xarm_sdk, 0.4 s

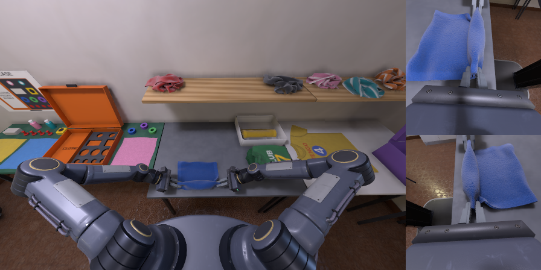R 354 -90 22, -1 75 -66, 100 1 0, 10. L 352 135 22, 1 -75 -66, -100 -1 0, 12. Base. Head 0 48. Camera 51 0 774, 67 0 -74, 0 -100 0
right.set_servo_cartesian([354.4, -90.5, 22.1, -179.9, -48.9, 90.4])
right.set_gripper_position(74)
left.set_servo_cartesian([352.1, 135.0, 22.2, -179.9, -48.9, -89.6])
left.set_gripper_position(91)
base.move(0.0, 0.0, 0.0)
head.move(0.1, 47.9)

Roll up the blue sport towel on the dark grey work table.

right.set_servo_cartesian([358.3, -90.7, 60.5, -180.4, -54.0, 91.0])
right.set_gripper_position(39)
left.set_servo_cartesian([357.1, 135.1, 59.3, -180.1, -54.0, -89.3])
left.set_gripper_position(46)
base.move(0.2, -0.1, 0.0)
head.move(0.3, 47.9)
